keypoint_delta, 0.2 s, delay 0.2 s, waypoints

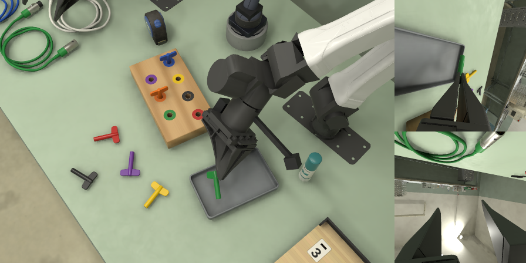R -363 671 660, -47 38 -79, 88 27 -40, 75. L 34 723 280, -50 73 -47, -66 -67 -34, 3. Camera 795, -2 89 46, 100 2 0

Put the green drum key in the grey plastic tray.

L499525500503503501497496498
